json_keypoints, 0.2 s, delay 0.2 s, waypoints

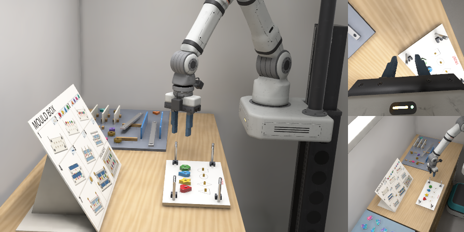R 417 357 113, 0 0 -100, -85 53 0, 42. Base. Camera 431 1721 537, 1 -96 -27, -100 -2 4
{"arm": {"points": [416.4, 356.9, 232.6, 442.6, 340.8, 112.5, 390.4, 373.8, 112.6]}, "base": [0.0, 0.0, 0.000]}

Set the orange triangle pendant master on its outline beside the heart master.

{"arm": {"points": [435.8, 253.0, 233.2, 460.6, 234.9, 113.1, 411.1, 271.9, 113.2]}, "base": [-0.2, 0.0, 0.000]}
